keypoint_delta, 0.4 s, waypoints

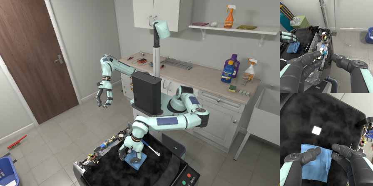R -123 846 589, -35 94 -5, -86 -30 41, 31, tips 0 -27 176, 15 26 178, -15 26 178. L -316 680 937, -17 79 -59, -88 15 44, 30, tips 0 27 176, 15 -25 178, -15 -26 178. Camera 1869, -3 54 84, 100 6 0

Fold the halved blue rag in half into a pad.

R505501495488498511498498504t500504500i500497500m500495500 L500500500496501502504499498t500500501i500500500m500500500
